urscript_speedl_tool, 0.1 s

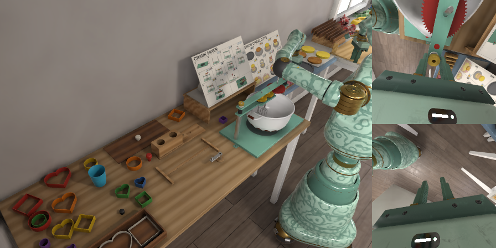R 1001 824 1568, -1 100 -1, 3 2 100, 31. L 581 853 1453, 0 100 0, -68 0 73, 28. Base. Camera 1943, 0 65 76, 100 0 0

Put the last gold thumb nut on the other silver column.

speedl(in_tool([0.000, 0.000, 0.000, 0.00, 0.00, 0.00]), a=5) # right
rq_move(184) # right
speedl(in_tool([0.000, 0.000, 0.014, 0.00, 0.00, 0.00]), a=5) # left
rq_move(212) # left
set_base([0.000, 0.000, 0.00])
